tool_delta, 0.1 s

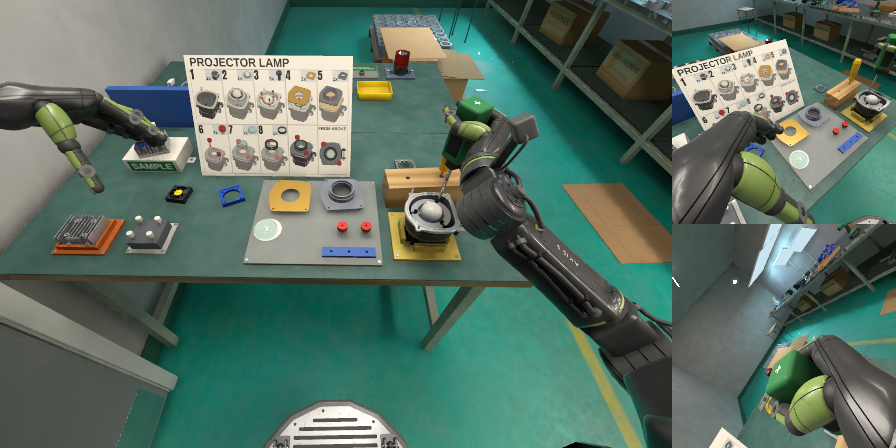R 211 269 477, -44 -1 90, 90 1 44, 9, tips 16 30 122, 21 58 124, 4 51 123, -13 55 121, -28 74 109. L -298 266 337, 54 82 -21, -35 -1 -94, 96, tips 15 12 123, 21 -106 124, 4 -106 125, -13 -107 122, -28 -104 102. Base. Head -1 51. Camera 554, 0 78 63, 100 0 0

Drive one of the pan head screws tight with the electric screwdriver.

R497498499500500500491t501528490i499484494m500497499r501496498l501499500 L500500500500500500500 B500500500
